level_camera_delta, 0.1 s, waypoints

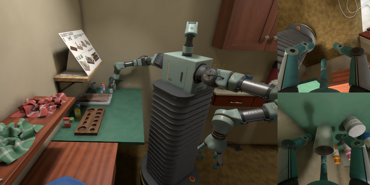R -254 642 1546, -27 94 19, -86 -15 -49, 72, tips 0 -44 147, 38 22 147, -38 22 146. L 373 606 538, 0 100 0, 8 0 -100, 60, tips 0 38 146, 33 -19 146, -33 -19 146. Base. Camera 1511, 2 43 90, 100 -4 0

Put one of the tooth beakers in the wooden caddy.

R500500500499500500501t500500500i500500500m500500500 L500500500500501500499t500500500i500500500m500500500 B500500500
